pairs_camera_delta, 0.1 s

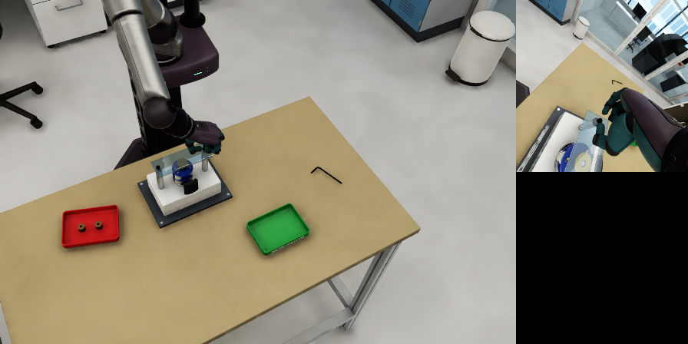R -144 -59 1404, -5 60 80, 92 -29 28, 9, tips 17 30 106, 18 64 108, 6 43 74, -10 40 66, -21 39 60. Base. Camera 1255, 5 -60 -80

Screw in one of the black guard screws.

position x=-1 y=+0 z=+2 rotation rx=+2.5 ry=-23.5 rz=-31.0 grip=+1 thumb thumb_x=+0 thumb_y=+0 thumb_z=+0 index index_x=+0 index_y=+0 index_z=+0 middle middle_x=+0 middle_y=+0 middle_z=+0 ring ring_x=+0 ring_y=+0 ring_z=+0 little little_x=+0 little_y=+0 little_z=+0 | base forward=+0 left=+0 turn_left=+0.0
